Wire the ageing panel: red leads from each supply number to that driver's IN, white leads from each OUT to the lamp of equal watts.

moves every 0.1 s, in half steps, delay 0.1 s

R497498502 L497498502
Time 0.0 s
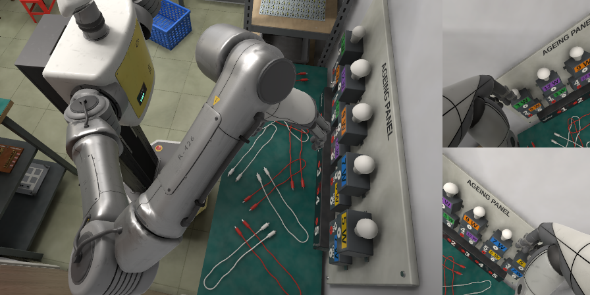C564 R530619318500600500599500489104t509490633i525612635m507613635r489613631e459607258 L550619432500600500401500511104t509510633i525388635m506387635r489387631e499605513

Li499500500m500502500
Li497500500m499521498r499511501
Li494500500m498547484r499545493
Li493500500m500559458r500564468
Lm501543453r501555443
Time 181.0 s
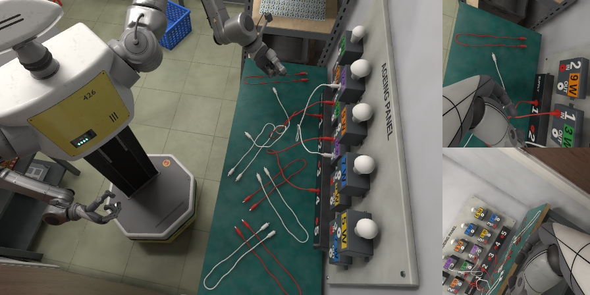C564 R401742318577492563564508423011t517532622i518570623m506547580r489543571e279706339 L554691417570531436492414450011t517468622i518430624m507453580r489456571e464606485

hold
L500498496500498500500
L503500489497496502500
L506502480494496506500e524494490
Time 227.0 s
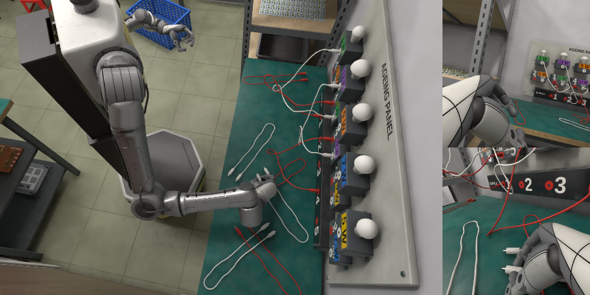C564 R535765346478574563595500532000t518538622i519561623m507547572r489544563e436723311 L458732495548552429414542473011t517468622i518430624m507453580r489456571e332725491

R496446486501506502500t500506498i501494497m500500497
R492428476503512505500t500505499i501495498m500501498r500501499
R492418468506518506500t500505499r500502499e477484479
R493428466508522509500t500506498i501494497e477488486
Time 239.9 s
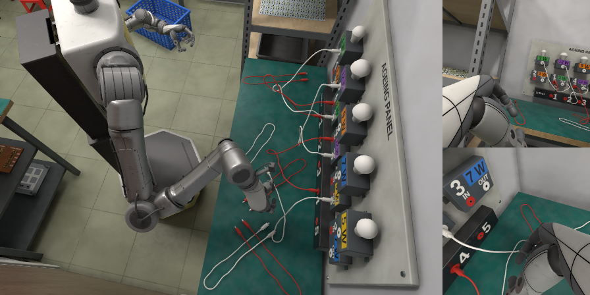C564 R540721315551576540508542409011t517532622i518570624m507547580r489544571e437713300 L458732495548552429414542473011t517468622i518430624m507453580r489456571e332725491

R474534507477472509500
R475534506477472509500
R476536508477472509500
R475536509477472509500
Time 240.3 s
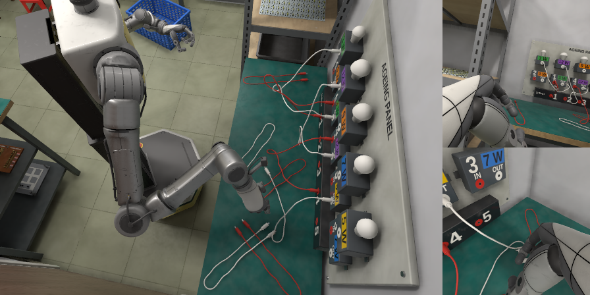C564 R534729317537586535525527407011t517532622i518570624m507547580r489544571e430709296 L458732495548552429414542473011t517468622i518430624m507453580r489456571e332725491

R472536508476472510500e479486489
R475536509477472509500e480488491
R475536509477472509500
R474538507477472509500
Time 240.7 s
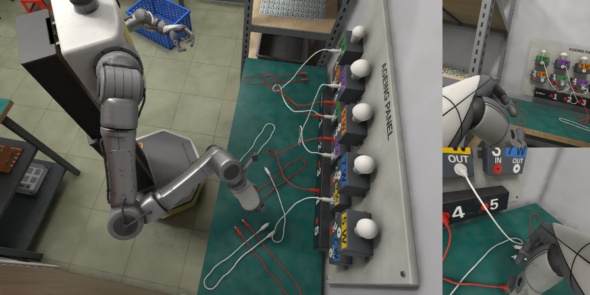C564 R527739318523594524546511412011t517532622i518570624m507547580r489544571e424704293 L458732495548552429414542473011t517468622i518430624m507453580r489456571e332725491

R474540504477474509500
R478546490480476510500
R483554473484480508500
R487552468489484505500e479482489
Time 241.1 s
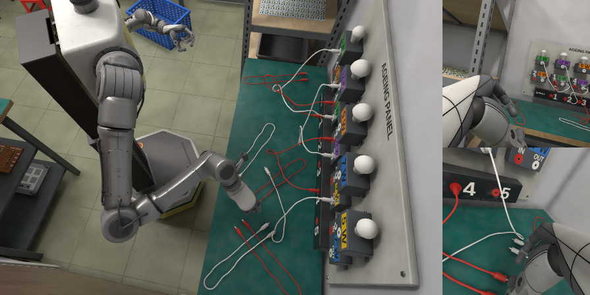C564 R523748316513598513559503420011t517532622i518570624m507547580r489544571e422702291 L458732495548552429414542473011t517468622i518430624m507453580r489456571e332725491

R490538473492490503500
R496520482496494500500
hold
R497500499
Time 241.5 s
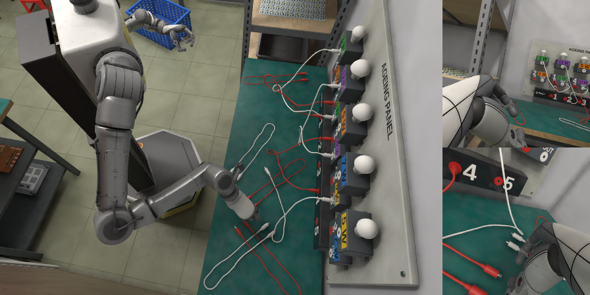C564 R521756311510599509565500424011t517532622i518570624m507547580r489544571e419699289 L458732495548552429414542473011t517468622i518430624m507453580r489456571e332725491

R498498501
hold
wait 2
R501498502
hold
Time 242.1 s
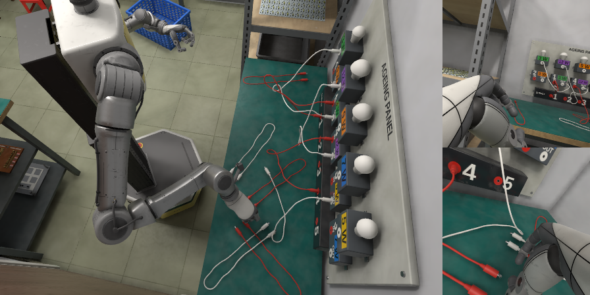C564 R521756311511599509565500424011t517532622i518570624m507547580r489544571e418699289 L458732495548552429414542473011t517468622i518430624m507453580r489456571e332725491

hold
hold
R510506508504500502500
R519516516506502506500
R529526524511502510500
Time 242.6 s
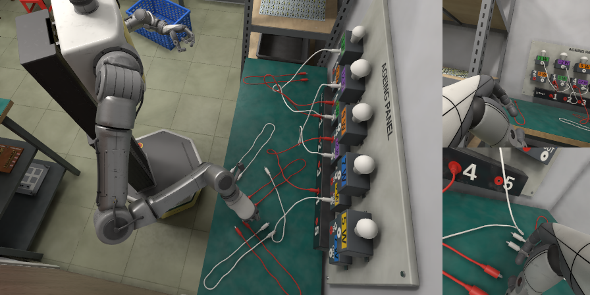C564 R522756311510599510565501424011t517532622i518570624m507547580r489544571e420700289 L458732495548552429414543473011t517468622i518430624m507453580r489456571e332725491

R531532528512500512500
R519530519509500506500
R501526506504500502500e508506505
R492520498
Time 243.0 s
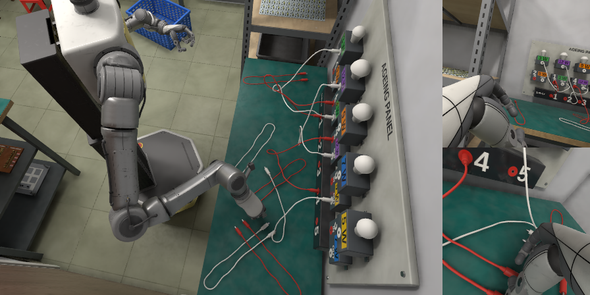C564 R528764316503598518564512424011t517532622i518570624m507547580r489544571e428704292 L458732495548552429414542473011t517468622i518430624m507453580r489456571e332725491

R491512496
R494506499500500500500
hold
Ri500500501
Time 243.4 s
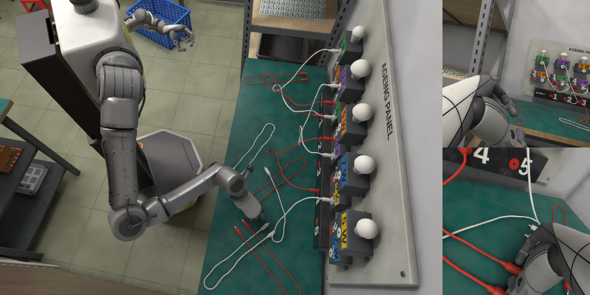C564 R527766316503598518564512424010t517532622i518570623m507547580r489544571e427704292 L458732495548552429414543473011t517468622i518430624m507453580r489456571e332725491

Rt500501500i500499501
Rt501505500i501496501
Ri500496501
Rt501505500i500496500
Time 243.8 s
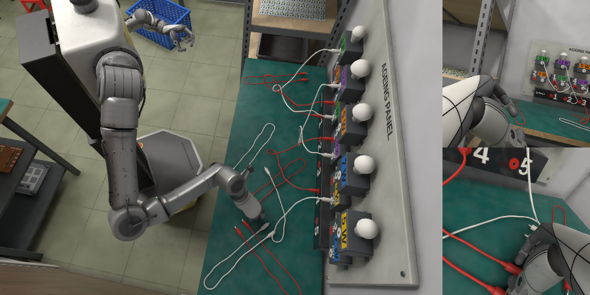C564 R527766316503598518564512424009t517533622i518568623m507547580r489544571e427704292 L458732495548552429414542473011t517468622i518430624m507453580r489456571e332725491

Rt501505500i500496500
Rt501505500i501496500
Rt500501500i500499501
Rt500504499i500497499m500500499r500500499
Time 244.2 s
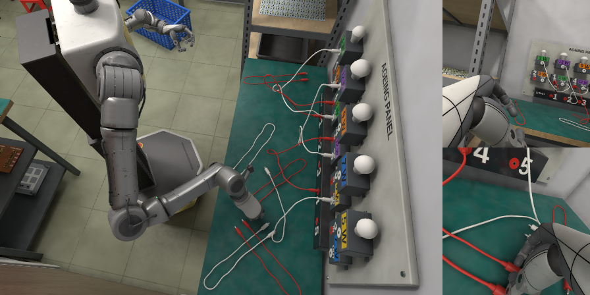C564 R527766316503598518564512424001t518538622i519564623m507547580r489544571e427704292 L458732495548552429414542473011t517468622i518430624m507453580r489456571e332725491

Rt501508496i501493496m500500497r500500497
Rt501512495i502489494m500500496
Rt501512496r500500497
Rt501512496i502489495m500500497r500500497
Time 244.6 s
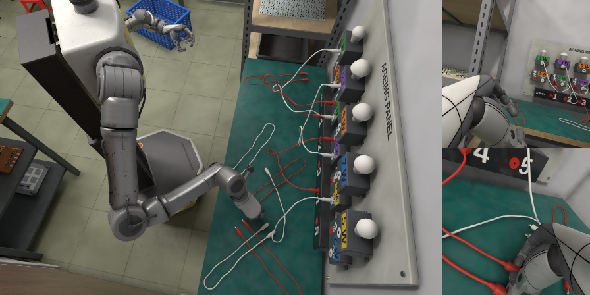C564 R527766316503598518564512424000t518540621i519563622m507547577r489544569e427704292 L458732495548552429414542473011t517468622i518430624m507453580r489456571e332725491

Rt501511496m500500497r500500497
Rt501511496m500500497r500500497
Rt501511496m500500497r500501497
Rt501511496m500500497r500501497
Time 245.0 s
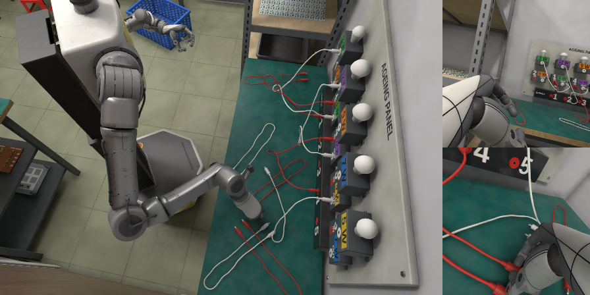C564 R527766316503598518564512424000t518540622i519563623m507547574r489544565e427704292 L458732495548552429414542473011t517468622i518430624m507453580r489456571e332725491

Rt501511496m500500497r500501497e486530527
Rt501511496m500500497r500501497e475560555
Rt501511496m500501497e477570569
Rt501511496r500501498e480570574
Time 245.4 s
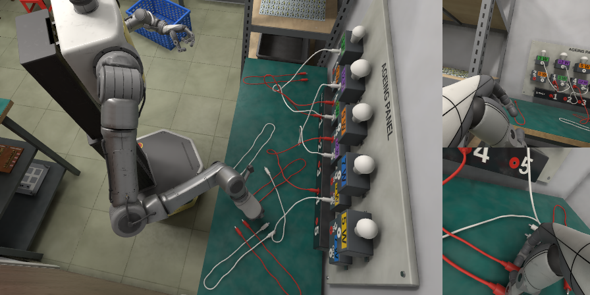C564 R527766316503598518564512424000t518540622i519563623m507547570r489545561e423714301 L458732495548552429414542473011t517468622i518430624m507453580r489456571e332725491

Rt501511496r500501499e485566578
Rt501511496m500501499e491562581
Rt501511496e497556582
Rt501511496e500536557
